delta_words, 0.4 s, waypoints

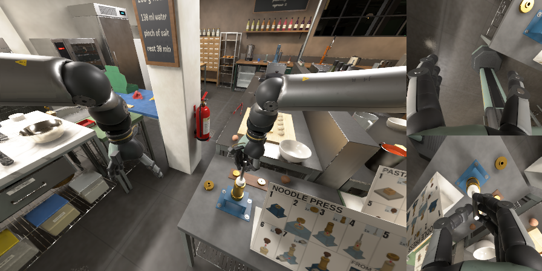R 166 415 361, -3 100 4, -46 -4 89, 7, tips 0 -11 145, 23 6 146, 0 14 147, -23 6 146. L -220 370 293, 0 100 0, 100 0 -8, 126, tips 0 76 145, 23 -74 147, 0 -74 147, -23 -74 147. Base. Camera 715, 0 59 81, 100 0 0

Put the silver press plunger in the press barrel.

R down 28 near 1 close 7t500504499i500500500m500493497r500500500 B500500500
